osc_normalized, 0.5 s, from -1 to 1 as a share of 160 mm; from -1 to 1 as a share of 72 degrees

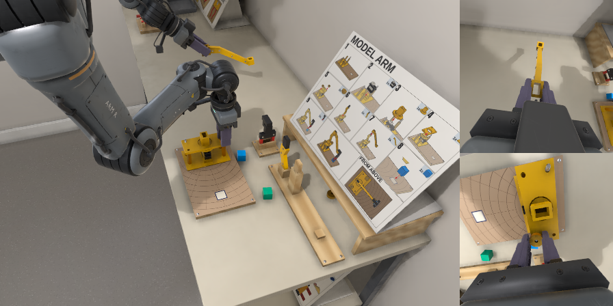R 353 45 88, 1 0 -100, -2 100 0, 25. L 393 398 179, 74 -9 -67, -12 -99 0, 22. Base. Camera 140 -680 793, 21 67 -71, 95 -30 1

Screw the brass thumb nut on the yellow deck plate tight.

[0.000, -0.003, -0.001, 0.005, 0.001, -0.009, 0.14, 0.000, 0.000, 0.000, 0.000, 0.000, 0.000, 0.99, 0.000, 0.000, 0.000]
